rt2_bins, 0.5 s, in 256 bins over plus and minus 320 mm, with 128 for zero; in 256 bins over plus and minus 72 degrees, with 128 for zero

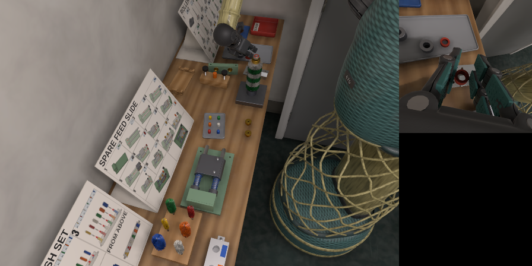R 403 -429 123, -55 -39 -74, -65 76 8, 25. Base. Camera 694 617 1021, -2 -58 -82, -99 11 -5

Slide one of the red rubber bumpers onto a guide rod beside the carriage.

0 166 170 136 159 100 136 199 128 128 128
